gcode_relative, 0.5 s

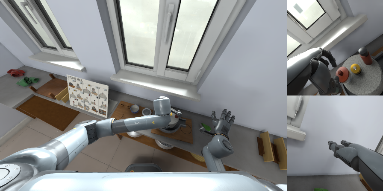R 395 -455 191, 54 -20 -82, 50 -71 50, 47, tips 71 87 86, 34 146 93, 6 155 100, -22 148 93. L 473 -134 232, 4 -2 -100, -95 31 -5, 13, tips 17 -25 108, 26 -66 109, 6 -44 71, -13 -41 62. Base. Head 0 50. Camera 127 0 783, 64 0 -77, 0 -100 0

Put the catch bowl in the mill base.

T2 G91 G1 X3.4 Y13.1 Z32.0 A0.0 B0.0 C0.0 S13.1
T2 M100 (middle) 0.0 0.0 1.2
T2 M100 (ring) 0.1 0.4 1.9
